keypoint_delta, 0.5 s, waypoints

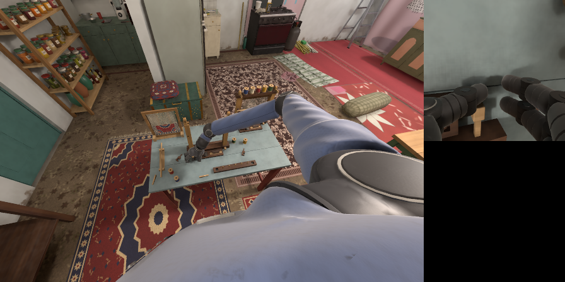R -161 966 529, -40 92 1, -90 -39 -22, 15, tips 0 -20 176, 15 18 178, -15 18 178. Base. Head -23 53. Camera 995, 0 81 59, 100 0 0

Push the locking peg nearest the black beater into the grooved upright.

R499498504504502504496499502t500499500i500500500m500500500 B500500500 E500500
